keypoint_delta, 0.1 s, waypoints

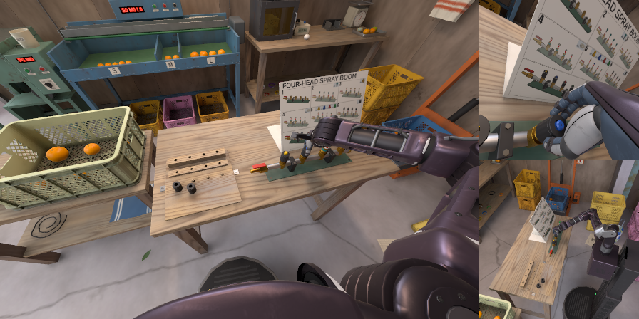R 260 463 410, 0 100 0, 38 0 92, 26, tips 10 19 104, 21 57 106, 6 58 105, -8 34 50, -18 33 45. Base. Head -9 52. Camera 569, 0 79 61, 100 0 0

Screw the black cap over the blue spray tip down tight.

R500500500510499492490500506t502498500i500504500m500504500r500500500l500500500 B500500500
